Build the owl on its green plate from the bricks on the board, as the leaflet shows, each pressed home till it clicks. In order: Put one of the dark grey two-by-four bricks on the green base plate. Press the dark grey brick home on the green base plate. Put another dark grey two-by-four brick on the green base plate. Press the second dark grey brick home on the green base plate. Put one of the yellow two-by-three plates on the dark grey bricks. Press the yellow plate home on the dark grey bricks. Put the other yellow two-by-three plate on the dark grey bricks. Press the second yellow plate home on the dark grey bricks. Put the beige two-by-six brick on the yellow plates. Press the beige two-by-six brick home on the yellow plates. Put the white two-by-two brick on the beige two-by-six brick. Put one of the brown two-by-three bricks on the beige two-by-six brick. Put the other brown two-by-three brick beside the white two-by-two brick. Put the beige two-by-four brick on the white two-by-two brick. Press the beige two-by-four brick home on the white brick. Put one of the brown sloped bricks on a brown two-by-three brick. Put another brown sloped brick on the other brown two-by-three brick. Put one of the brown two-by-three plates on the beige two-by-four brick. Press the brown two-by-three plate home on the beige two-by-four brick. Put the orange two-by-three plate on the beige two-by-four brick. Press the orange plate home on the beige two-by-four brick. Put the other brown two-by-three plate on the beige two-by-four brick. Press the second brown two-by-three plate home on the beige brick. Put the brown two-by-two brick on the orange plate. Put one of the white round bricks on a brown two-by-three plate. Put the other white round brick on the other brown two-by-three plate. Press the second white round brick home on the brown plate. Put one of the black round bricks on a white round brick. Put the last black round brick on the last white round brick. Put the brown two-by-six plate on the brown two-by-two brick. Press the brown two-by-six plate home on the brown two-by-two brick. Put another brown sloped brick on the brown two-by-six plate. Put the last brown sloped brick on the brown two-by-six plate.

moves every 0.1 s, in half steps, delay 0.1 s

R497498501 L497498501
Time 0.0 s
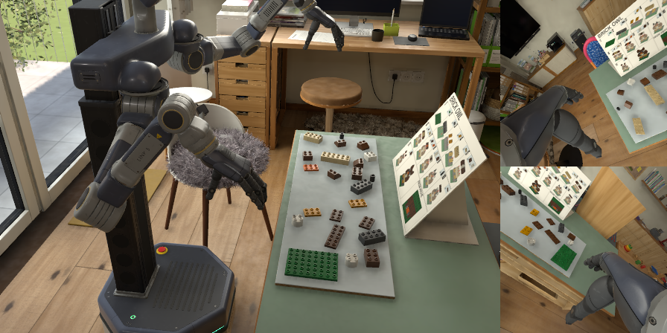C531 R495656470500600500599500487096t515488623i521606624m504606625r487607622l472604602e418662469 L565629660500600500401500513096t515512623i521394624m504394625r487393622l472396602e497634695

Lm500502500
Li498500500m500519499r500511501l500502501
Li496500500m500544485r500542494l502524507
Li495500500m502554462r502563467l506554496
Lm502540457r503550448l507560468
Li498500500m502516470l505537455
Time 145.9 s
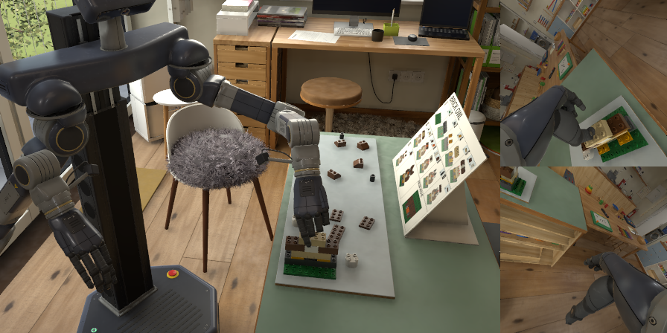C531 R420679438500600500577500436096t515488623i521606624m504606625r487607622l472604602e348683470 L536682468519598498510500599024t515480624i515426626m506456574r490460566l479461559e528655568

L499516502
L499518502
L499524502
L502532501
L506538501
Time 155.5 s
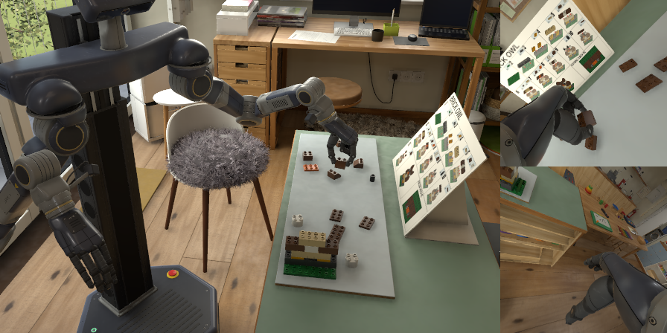C531 R420679438500600500577500436096t515488623i521606624m504606625r487607622l472604602e348683470 L571688562500600501408500539016t515475624i515434625m507455563r490457556l478458551e502673625

L446486396497554501500e534488471
L446486396499554502500e540484465
L446486396500552500500e544482458
L446486396500552500500e545482452
L445484398499550502500e546480443
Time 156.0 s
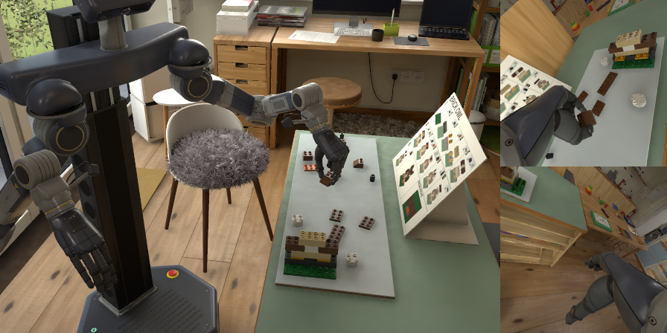C531 R420679438500600500577500436096t515488623i521606624m504606625r487607622l472604602e348683470 L556684533500600501440500580016t515475624i515434625m507455563r490457556l478458551e512669616

L447484399497548501500e542478437
L448486397498546499500e540478428
L446486396500546500500e538476420
L446486396499542502500e531474416
L447490399497538501500e523476414
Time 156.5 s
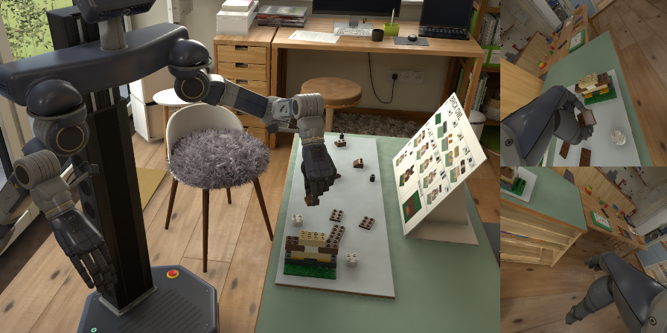C531 R420679438500600500577500436096t515488623i521606624m504606625r487607622l472604602e348683470 L541681503500600501483499598016t515475624i515434625m507455563r490457556l478458551e525663597

L448494404498534499500
L454496415498528499500
L467504440498520499500
L482512467498510499500
L492510489
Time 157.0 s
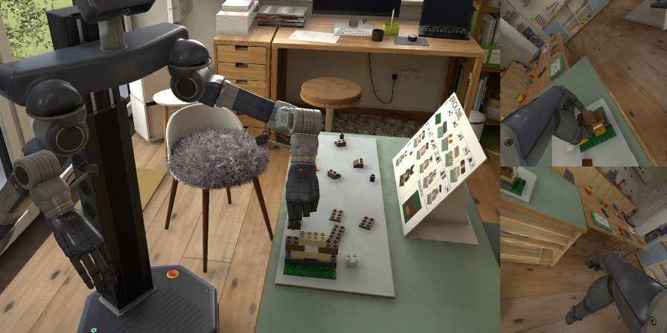C531 R420679437500600500577500436096t515488623i521606624m504606625r487607622l472604602e348683470 L528680479500600501512499599016t515475624i515434625m507455563r490457556l478458551e528657575

L498504499499500502500
L499500502
hold
hold
hold
hold
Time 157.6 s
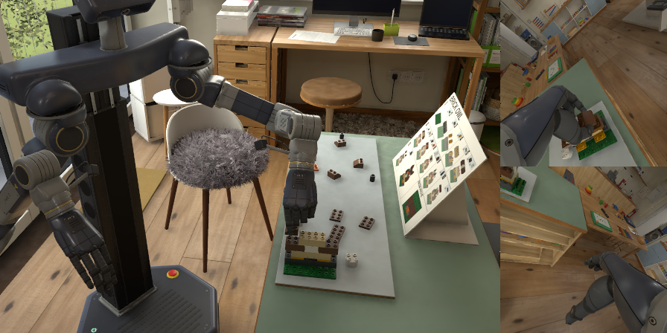C531 R420679438500600500577500436096t515488623i521606624m504606625r487607622l472604602e348683470 L527681477500600500514500599016t515475624i515434625m507455563r490457556l478458551e528658574

hold
L500498504
hold
L500500504
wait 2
L500508500
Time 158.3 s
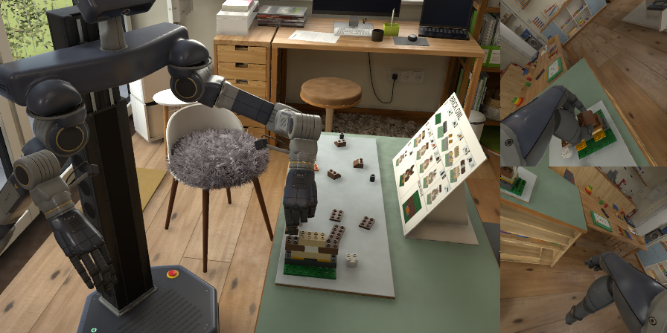C531 R420679438500600500577500436096t515488623i521606624m504606625r487607622l472604602e348683470 L528681477500600500514500599016t515475624i515434625m507455563r490457556l478458551e528658574

L498516499500498500500
L498518499
L500518500
L502514501
L503508502
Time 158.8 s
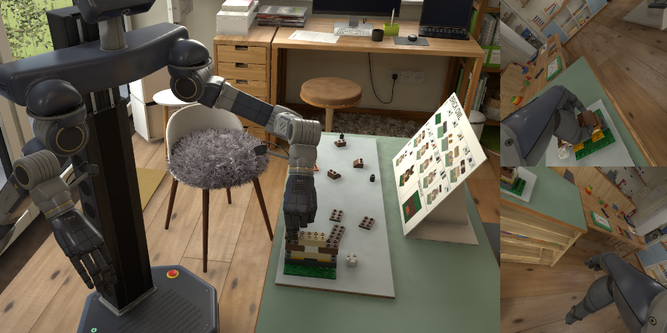C531 R420679438500600500577500436096t515488623i521606624m504606625r487607622l472604602e348683470 L528685477500600500513500599016t515475624i515434625m507455563r490457556l478458551e527661574

L501506503
L499504502e503496504
L499502502
hold
L499500502
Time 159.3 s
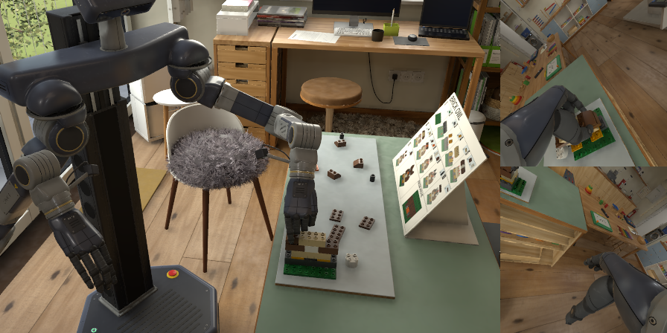C531 R420679438500600500577500436096t515488623i521606624m504606625r487607622l472604602e348683470 L528687477500600500513500599016t515475624i515434625m507455563r490457556l478458551e527661575

hold
hold
L499506502t500479494i504522493
L499510502t500478493i504523492
L499514502t501477493
L499518502
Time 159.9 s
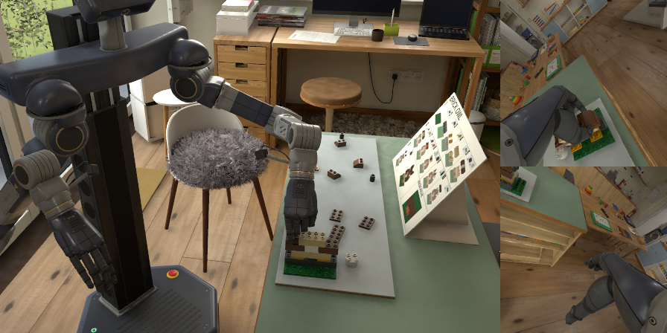C531 R420679438500600500577500436096t515488623i521606624m504606625r487607622l472604602e348683470 L528688477500600500513500599015t515475624i515434625m507455563r490457556l478458551e527661575

L501520503
L501518503
hold
hold
L499512502
